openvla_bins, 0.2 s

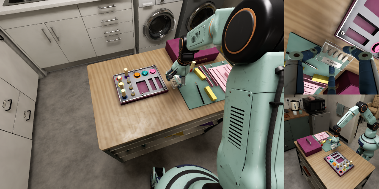R 199 -81 768, 0 52 86, -29 -82 50, 67, tips 0 -41 147, 36 21 147, -36 21 147. Base. Head 7 59. Camera 701, 0 -52 -85

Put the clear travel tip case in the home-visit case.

92 127 124 127 127 127 93 128 128 128 128 128 128 128 128 128 128 128 128 128 128
